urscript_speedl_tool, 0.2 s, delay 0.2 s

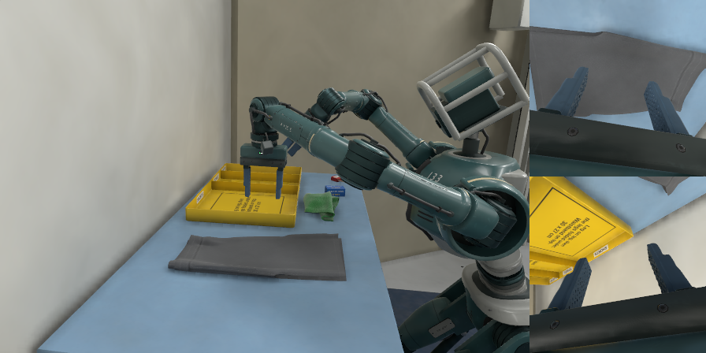R 70 264 1252, -55 78 30, -55 -7 -83, 67. L 3 319 1019, 0 100 0, -99 0 15, 67. Base. Camera 555, 1 26 96, 100 -2 0

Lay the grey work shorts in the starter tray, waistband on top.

speedl(in_tool([0.035, 0.013, 0.063, 0.23, 0.26, 0.43]), a=5) # right
rq_move(106) # right
speedl(in_tool([-0.005, -0.001, 0.082, 0.00, 0.00, 0.00]), a=5) # left
rq_move(100) # left
set_base([0.000, 0.000, 0.00])
